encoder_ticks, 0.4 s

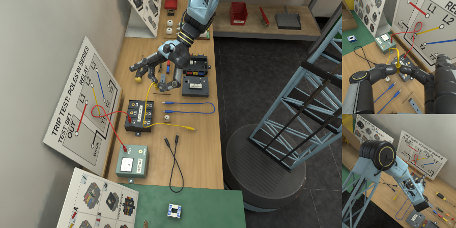R joints 33 76 -34 111 -52 -74 107, 504 -494 238, 73 -4 -68, 3 -100 8, 5, tips 0 -17 159, 30 105 173, 0 11 161, -30 95 177. Torso joints 929. Camera 845 -87 872, -38 -37 -85, -70 71 1
2419,2914,1657,3306,1455,1208,3263,5,0,-17,159,30,105,173,0,11,161,-30,95,177,929

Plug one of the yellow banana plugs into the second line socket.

2470,3020,1782,3180,1725,1225,3268,0,0,0,148,30,108,170,0,-15,142,-30,95,177,930
